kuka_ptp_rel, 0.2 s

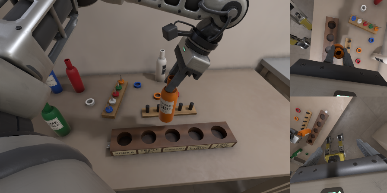R joints 158 26 -125 82 -34 103 -137, 371 -159 1302, 0 0 -100, 0 -100 0, 110. L joints 113 29 -112 97 -68 102 8, 402 175 1037, -23 33 -92, 81 58 1, 25. Torso joints 424. Base. Head 36 45. Camera 106 48 1299, 57 42 -71, 59 -81 0

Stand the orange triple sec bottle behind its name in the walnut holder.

R: PTP_REL {A1 0.00, A2 0.14, A3 -0.05, A4 0.28, A5 -0.05, A6 -0.18, A7 0.05}
L: PTP_REL {A1 1.47, A2 7.23, A3 -1.85, A4 8.52, A5 5.52, A6 -4.01, A7 19.04}
L: GRIP(0.0)
SET_torso({t1 1.0})
